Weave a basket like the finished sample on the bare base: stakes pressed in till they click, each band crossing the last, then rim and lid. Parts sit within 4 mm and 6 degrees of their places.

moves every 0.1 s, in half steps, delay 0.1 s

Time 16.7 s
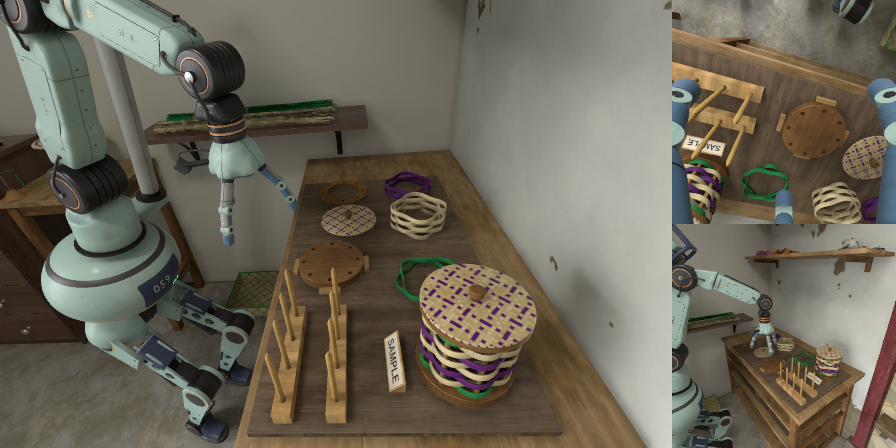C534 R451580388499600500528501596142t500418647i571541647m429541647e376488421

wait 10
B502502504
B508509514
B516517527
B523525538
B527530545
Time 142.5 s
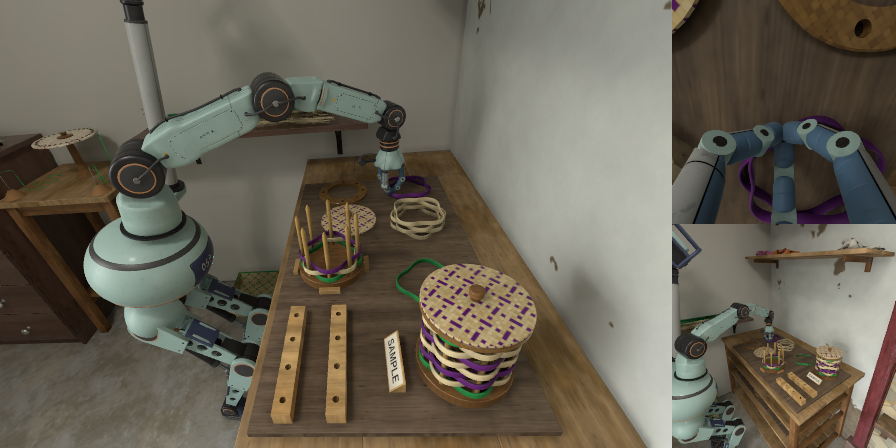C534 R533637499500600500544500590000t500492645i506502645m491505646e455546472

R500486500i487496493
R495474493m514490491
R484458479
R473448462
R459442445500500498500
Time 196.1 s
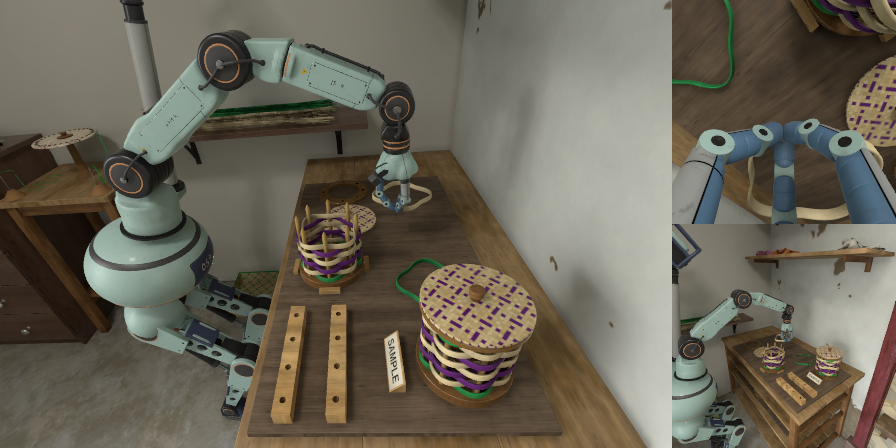C534 R525605428502600501467500594001t500491645i507503645m492505646e439514438

R430444454
R421460448t499508496i489501495m513488490
R417476447502500500500
R412488443
R412498443
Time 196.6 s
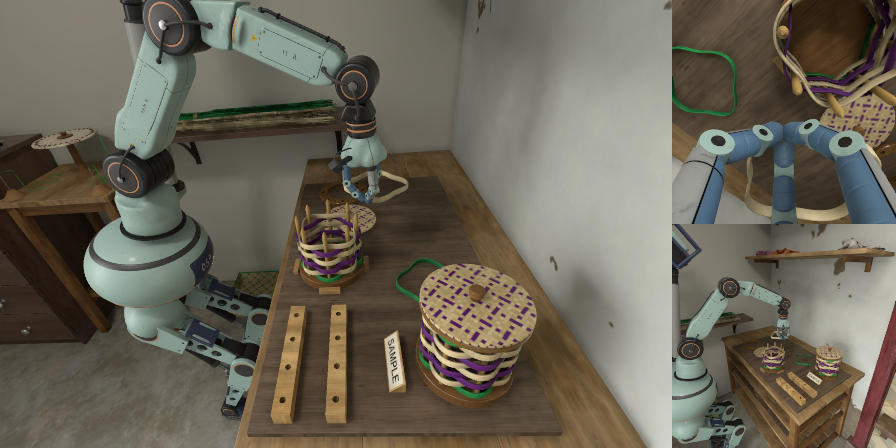C534 R504593415503600503467498594001t500491645i507503645m492505646e421498435

R412502443t499508496i490502496
R416500445502500500500
R426500451
R440502461
R461508475
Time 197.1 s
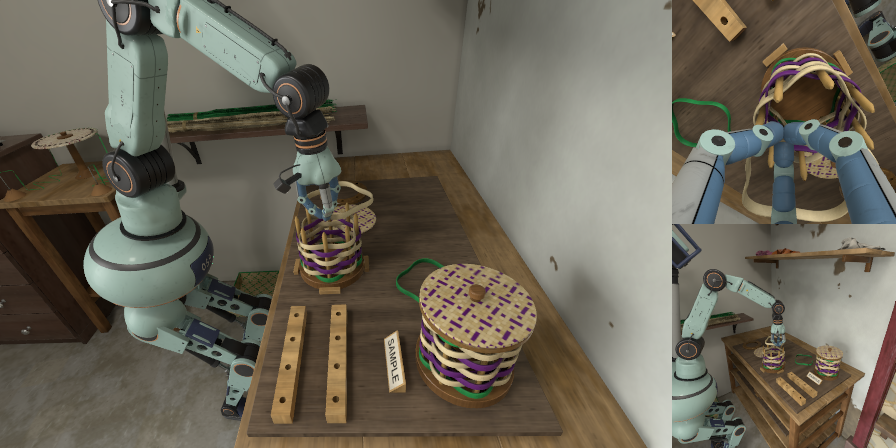C534 R481593401504600504467497594001t500491645i506504645m491505646e409491434

R481514487t499508496i491502496m514487489
R495510495
hold
hold
hold
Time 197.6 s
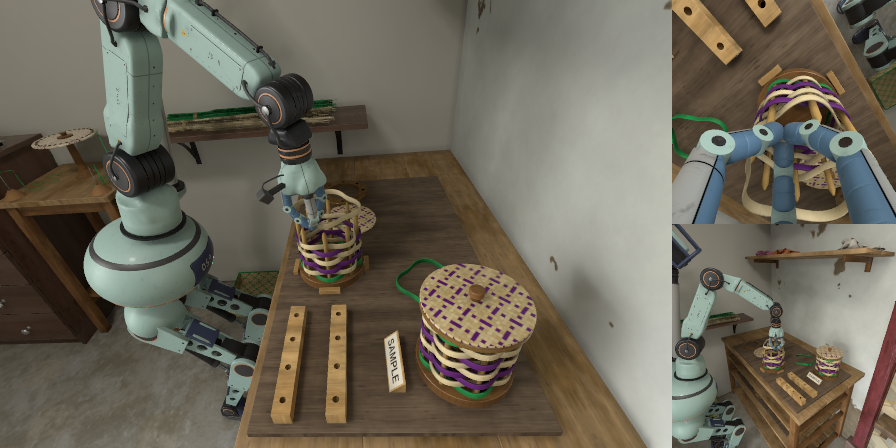C534 R477595398503600504467497594001t500491645i506504645m491505646e408491434

R500502502500498500500
R500504502500496500500t499508496i492503497
R500506500500494500500
R502510500500492500500
R502516502500492500500
R502524502500494500500
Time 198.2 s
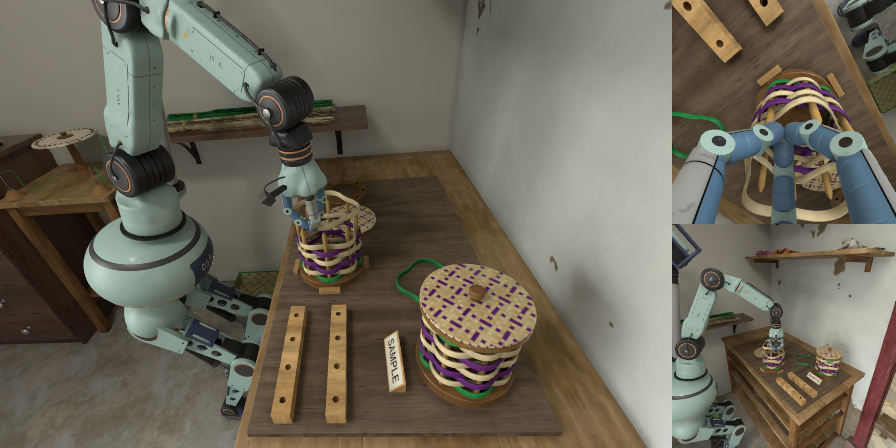C534 R477597398503600504462497593001t500491645i507504645m491505646e409492433

R500528500
R500528500
R500530500t499508496m515487488
R500528500t499508496
R500520500t499508496i493503498
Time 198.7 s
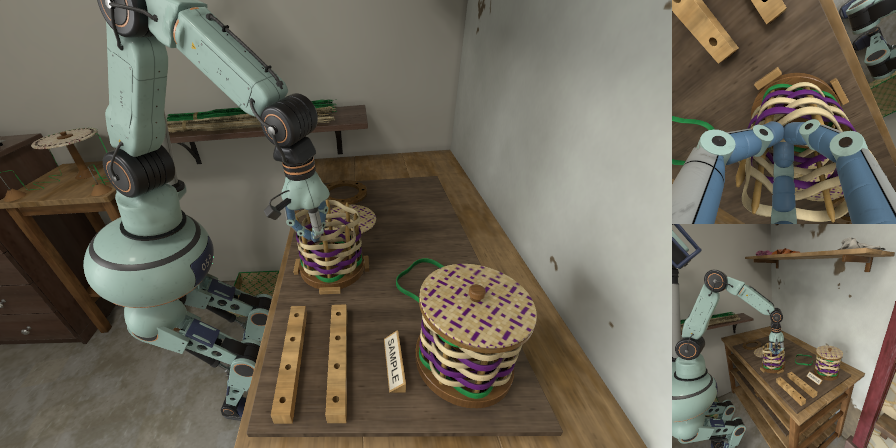C534 R478605398503600504460497592001t500491645i507504645m492505646e413494432

R500514500t499506497i495501499m512490492
R500508500t500502499i498501499m504496497
R500504500t500499500i501501500m499500500
Rt500497500i503502500m497501500
Rt500496500i503502500m497501500
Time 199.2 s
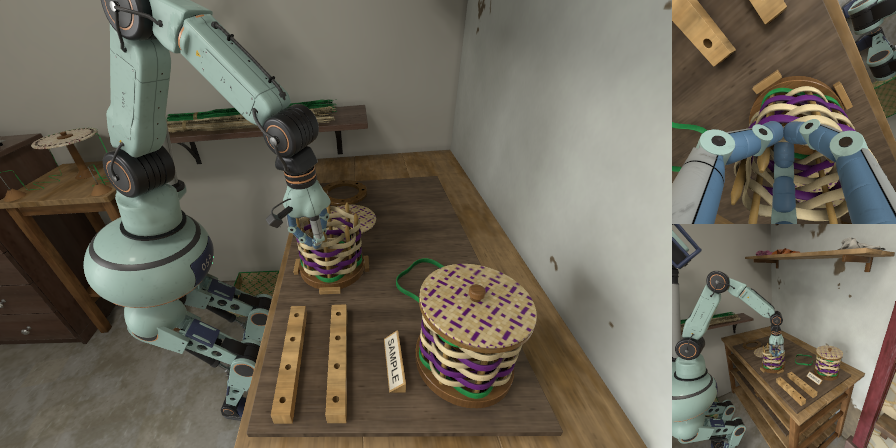C534 R478608398503600504460497592004t500490646i508504645m490506647e414495431

hold
Rm498501500
Rt500498501i502502501
Ri503502501m499501500
R500498500t500498501m499501500
R500490500i502501501
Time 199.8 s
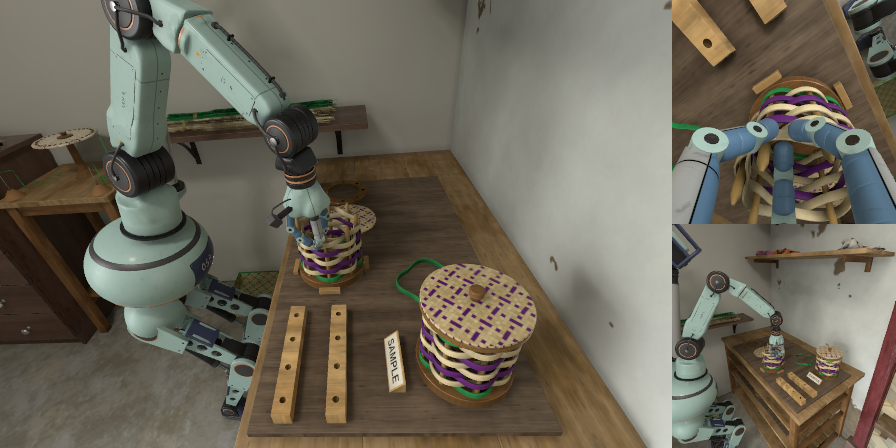C534 R477608398503600504460497592013t500486646i512507646m487507646e414495431

R500480500498498500500
R500460500496498503500t500499500
R506446499494502503500t500496500i503502500m497502500
R531450494494508503500
R563462490496512503500
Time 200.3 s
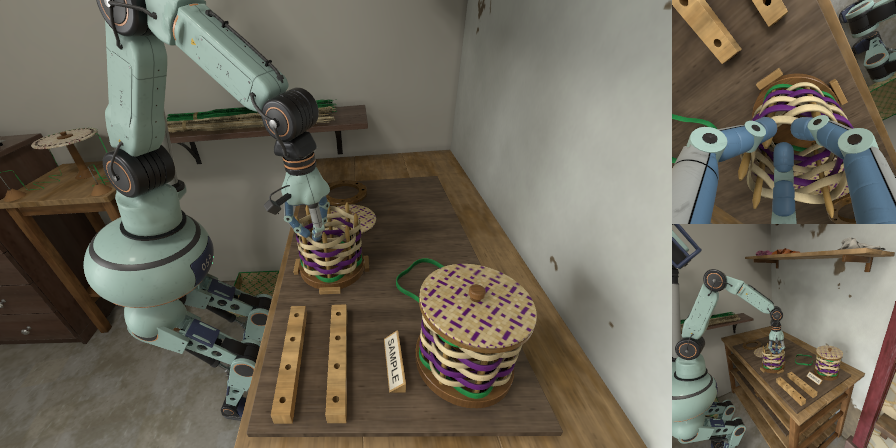C534 R479598398502600501461500592018t500482647i514509646m485508646e411493433

R587490486498516502500
R594514482500518502500
R590536483502518500500
R583552484500518498500
R575566486500516498500
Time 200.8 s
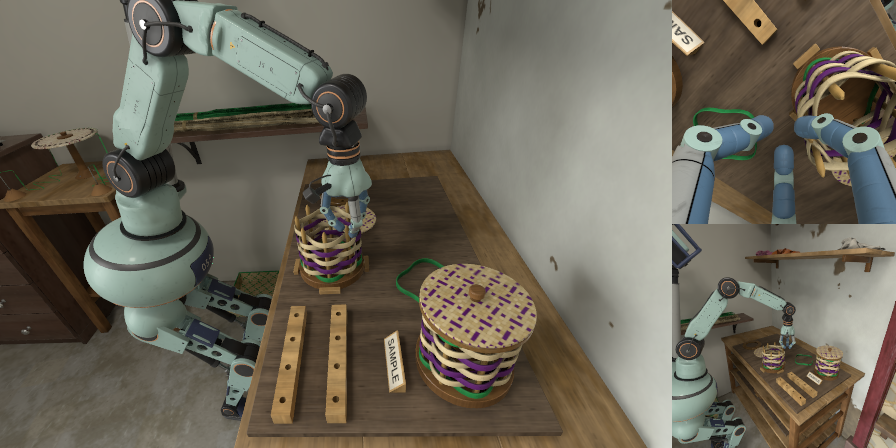C534 R502600394500600500476500597022t500481647i516510646m483509646e430507426

R567574487500512498500
R563580488500512498500
R557580489500512498500
R547572491500510498500
R537558493500508498500
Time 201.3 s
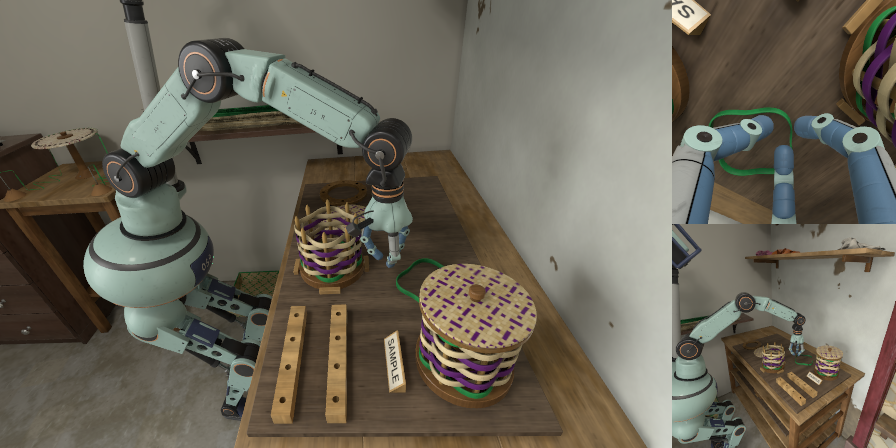C534 R519620390500600500488500599022t500481647i516510646m483509646e445527421

R522542496
R508526499
R502512500
hold
hold
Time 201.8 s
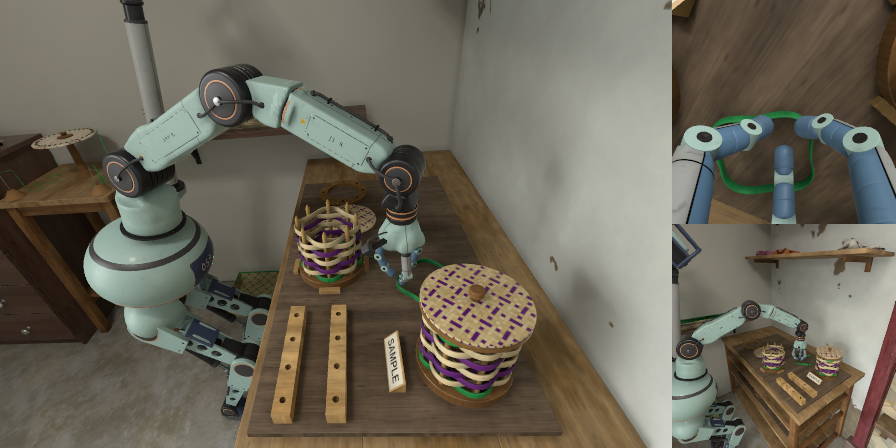C534 R523629390500600500491500600022t500481647i516510646m483509646e448533420

hold
R500508500
R500522500
R500538500
R500546500
R500540502
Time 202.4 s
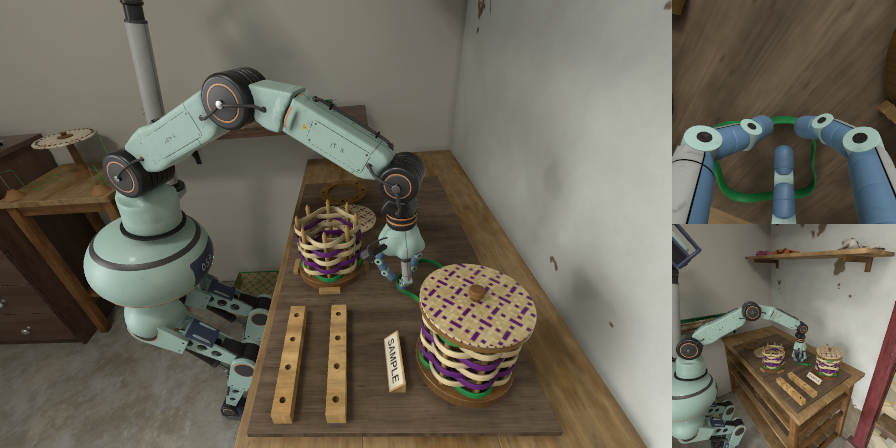C534 R523635390500600500491500600022t500481647i516510646m483509646e450536419

R500528502
R500514500500502500500
hold
R500500498500500500500
Rt500505500i496497500m504498500
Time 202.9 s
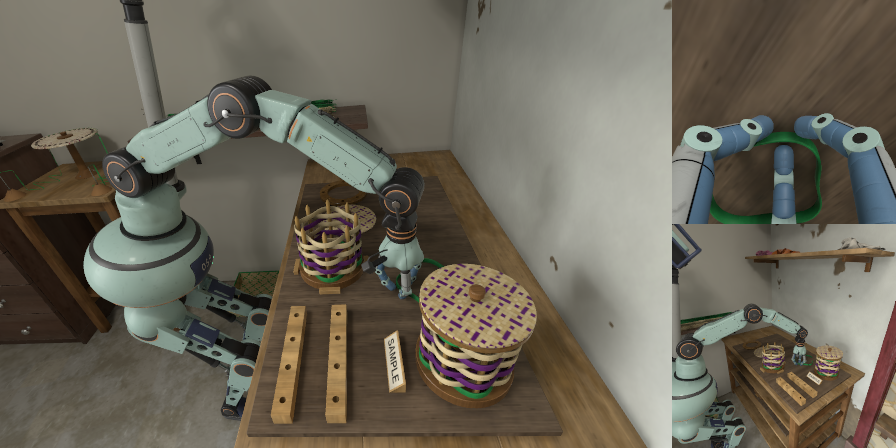C534 R523640390500600500492500600022t500481647i516510646m483509646e451538419

hold
Rt500505500m504498500
Rt500505500i496498500m504498500
Rt500505500i496498500m504498500
Rt500505500i496498500m504497500
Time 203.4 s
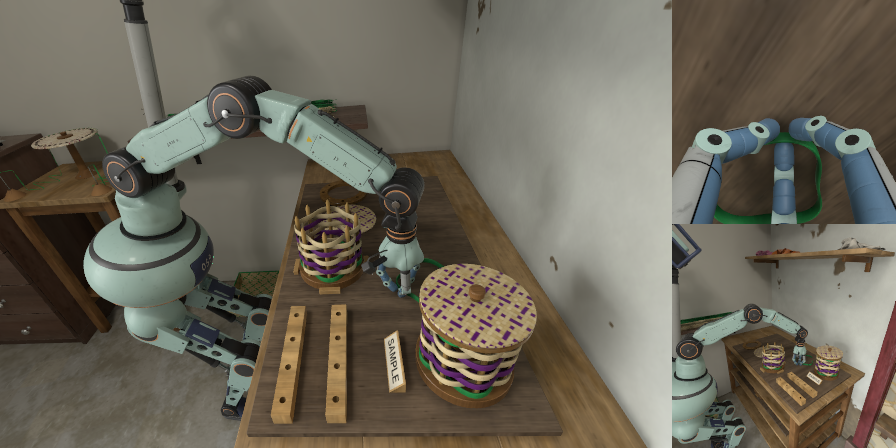C534 R523640390500600500492500600008t500489647i511506647m489507647e451538419

Rt500505500i496497500m504497500
Rt500501500i496497500m501500500
Rt500502499i498499499m503499499
Rt500506497i494497496m508495495
Rt500511494i489495492m514491491
Rt500513493i486493491m516489489
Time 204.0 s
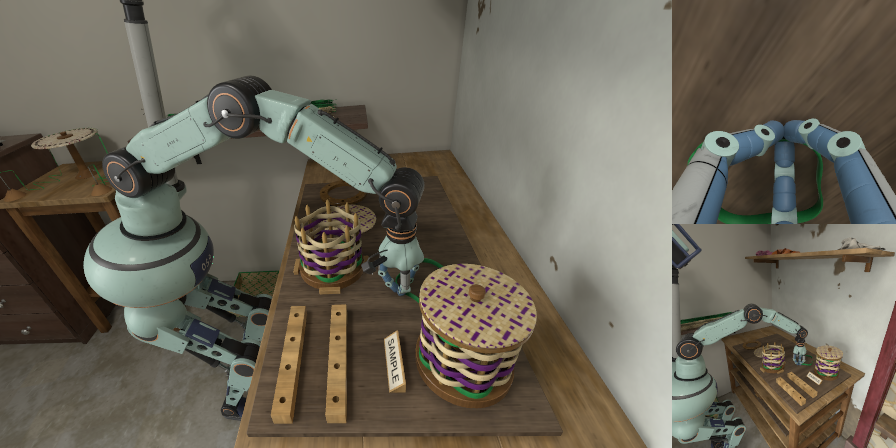C534 R523640390500600500492500600001t500492647i507503646m491506647e451538419

Ri487494492
hold
hold
R500490502
R498478502m515489490
R494458503500502500500i487495493
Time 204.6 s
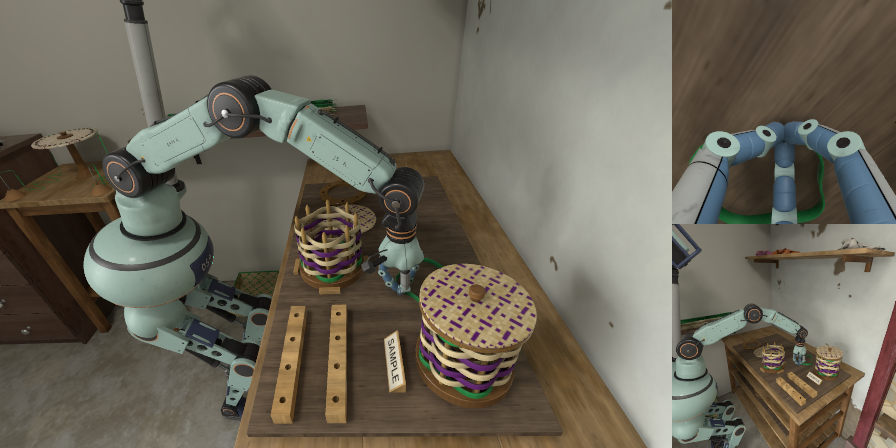C534 R523638390500600500492500600000t500493646i506503645m491506646e450537419

R491440506500504500500
R483422509500506500500
R476410515500508500500
R473404517500510500500
R471406518500512500500
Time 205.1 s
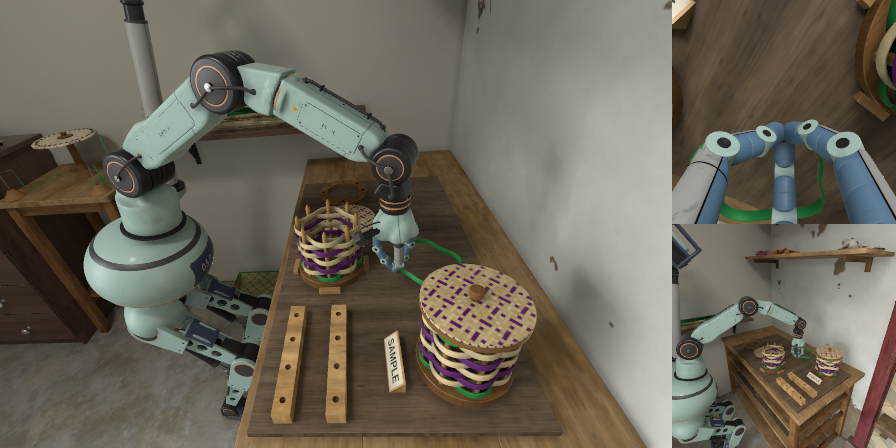C534 R519618392501600500497500600000t500493646i506503646m491506646e442521423

R465408521502514500500m514488490
R457416529502516500500i487496493
R442430537500522500500
R429448544500528500500
R420470550502532500500
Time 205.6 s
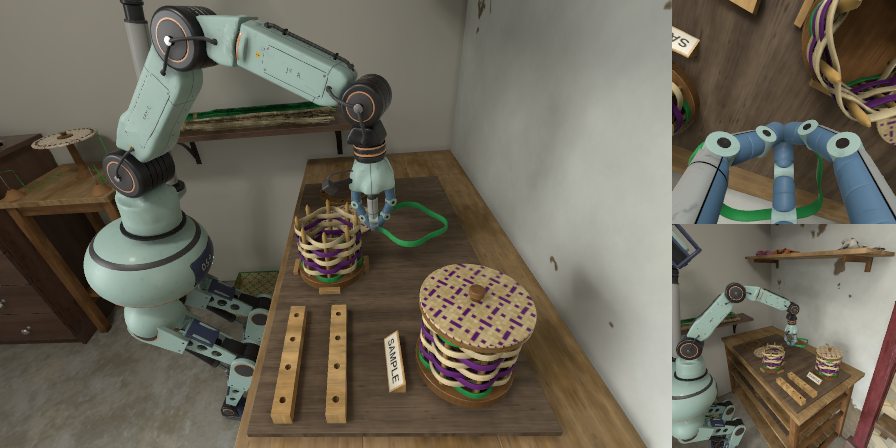C534 R507596401502600499514500599000t500493646i506503646m491505646e426502431

R414486553502534500500
R413496555502534500500
R415500555502532500500
R416502553502532500500
R418500552502532500500
